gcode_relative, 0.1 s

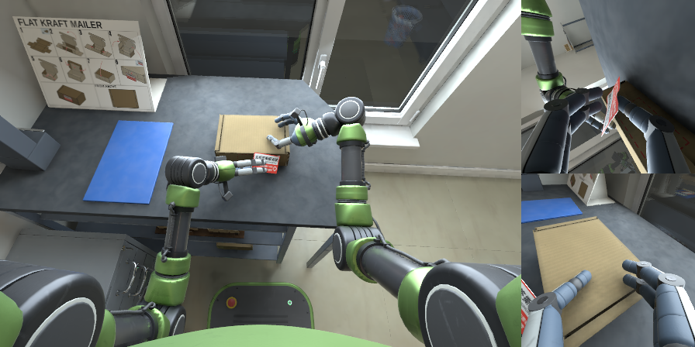R 620 -44 920, 50 70 -51, 85 -49 17, 44, tips 0 -33 146, 12 28 147, -12 28 146. L 487 10 902, 30 -90 -32, 35 41 -84, 16, tips 0 17 146, 12 -16 147, -12 -16 147. Base. Head 0 60. Camera 100 9 1541, 50 0 -87, 0 -100 1

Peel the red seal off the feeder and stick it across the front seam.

T1 G91 G1 X-0.4 Y-1.6 Z0.2 A0.0 B0.0 C0.0 S51.0
T1 M100 (thumb) 0.0 1.3 0.1
T2 G91 G1 X-0.4 Y-1.6 Z0.2 A0.0 B0.0 C0.0 S16.6
M100 (base) -7.0 -15.0 0.0
